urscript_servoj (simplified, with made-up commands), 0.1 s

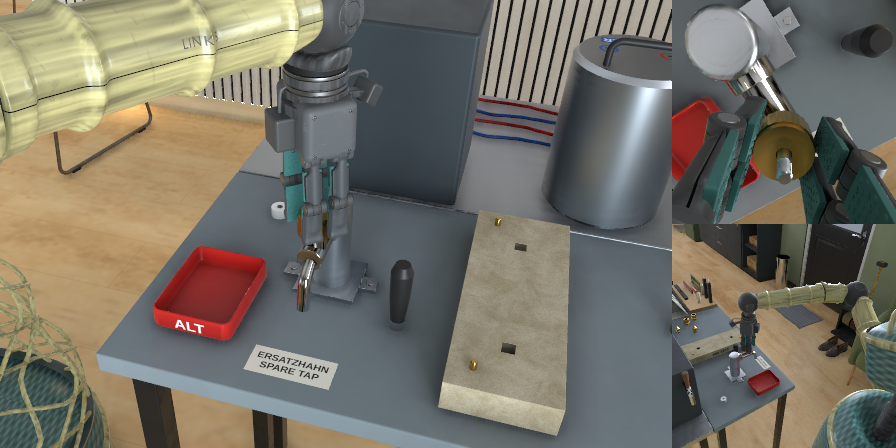R joints 117 33 74 101 -69 -85 -153, 722 -60 156, 1 0 -100, 60 -80 0, 37. Torso joints 432. Camera 858 -672 595, -15 80 -59, 98 20 3
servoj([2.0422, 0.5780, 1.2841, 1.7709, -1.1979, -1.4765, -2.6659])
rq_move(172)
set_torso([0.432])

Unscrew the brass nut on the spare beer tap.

servoj([2.0370, 0.5776, 1.2872, 1.7691, -1.2005, -1.4763, -2.7296])
rq_move(193)
